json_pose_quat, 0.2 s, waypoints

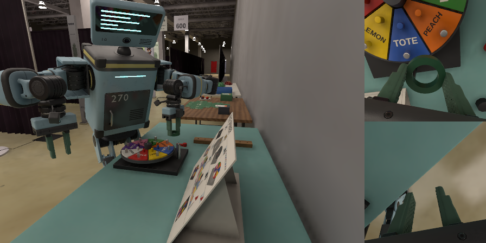R 419 -393 169, 0 0 -100, 13 -99 0, 32. L 420 68 140, 0 0 -100, -26 96 0, 53. Base. Camera 1121 -466 433, -74 62 -27, 64 77 0
{"right": {"position": [0.419, -0.393, 0.169], "rotation": [0.000, 0.998, 0.064, 0.002], "gripper": 0.032}, "left": {"position": [0.420, 0.068, 0.140], "rotation": [0.001, -0.132, 0.991, 0.000], "gripper": 0.053}, "base": [0.000, 0.000, 0.000]}

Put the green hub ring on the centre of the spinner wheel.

{"left": {"position": [0.383, 0.019, 0.141], "rotation": [0.000, -0.132, 0.991, -0.001], "gripper": 0.043}}
